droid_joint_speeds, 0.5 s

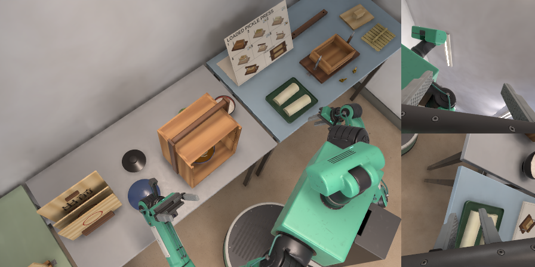R joints -38 -1 62 132 -118 89 -141, 190 -490 171, 53 13 -84, 83 15 54, 34. L joints 28 30 -25 100 14 100 -5, 435 253 548, -63 -15 76, 23 90 36, 110. Torso joints 811. Base. Camera 256 446 1765, 21 -34 -92, -85 -53 1

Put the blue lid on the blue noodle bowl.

[0.00, 0.00, 0.00, 0.00, 0.00, 0.00, 0.00, 0.69, -0.31, -0.14, -0.28, -0.02, 0.64, -0.11, 0.47, 0.00, 0.000, 0.000, 0.000, 0.000]
